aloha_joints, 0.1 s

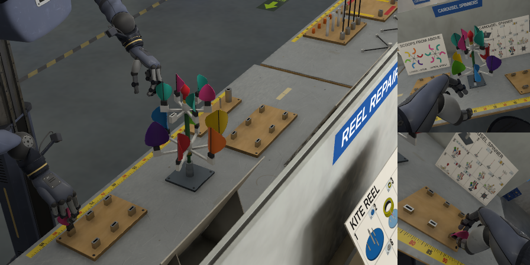R joints -26 44 -47 108 -38 -55 99, 217 -246 81, 0 0 -100, 96 -28 0, 16, tips 15 31 124, 24 62 126, 7 62 125, -10 40 66, -21 40 59. L joints -44 54 -13 125 17 -21 50, 257 218 209, -4 -42 -91, -100 9 0, 33, tips 15 -23 125, 23 -70 125, 6 -71 125, -10 -41 66, -22 -39 60. Torso joints 904. Base. Camera 983 -1290 1139, -29 78 -55, 95 31 -5
[-0.774, 0.937, -0.233, 2.177, 0.294, -0.372, 0.868, 0.34, 0.015, -0.023, 0.125, 0.023, -0.070, 0.125, 0.006, -0.071, 0.125, -0.010, -0.041, 0.066, -0.022, -0.039, 0.060, -0.455, 0.770, -0.829, 1.880, -0.657, -0.967, 1.721, 0.17, 0.015, 0.031, 0.124, 0.024, 0.062, 0.126, 0.007, 0.062, 0.125, -0.010, 0.040, 0.066, -0.021, 0.040, 0.059, 0.904, 0.000, 0.000, 0.000]

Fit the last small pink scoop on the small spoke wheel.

[-0.773, 0.937, -0.234, 2.177, 0.294, -0.372, 0.868, 0.34, 0.015, -0.023, 0.125, 0.023, -0.070, 0.125, 0.006, -0.071, 0.126, -0.010, -0.041, 0.066, -0.021, -0.039, 0.060, -0.454, 0.770, -0.829, 1.881, -0.656, -0.967, 1.720, 0.06, 0.015, 0.036, 0.124, 0.024, 0.055, 0.126, 0.007, 0.058, 0.125, -0.010, 0.040, 0.066, -0.021, 0.040, 0.059, 0.904, 0.000, 0.000, 0.000]
